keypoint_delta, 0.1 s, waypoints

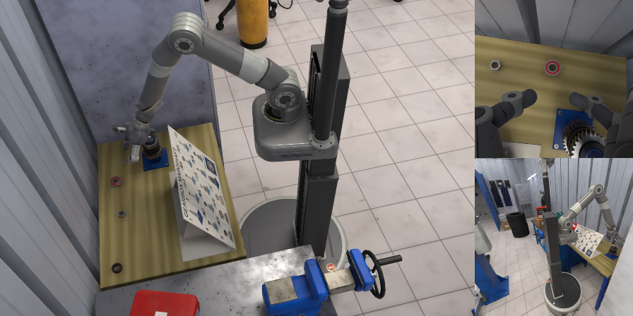R -529 1353 1211, -49 86 -12, -30 -4 95, 47, tips 0 -38 166, 30 120 161, 0 33 166, -30 124 158. Base. Camera 1513, -4 76 65, 100 6 0

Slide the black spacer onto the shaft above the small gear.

R479520417492503524515504517t500498497i500505496m500504498r500501498
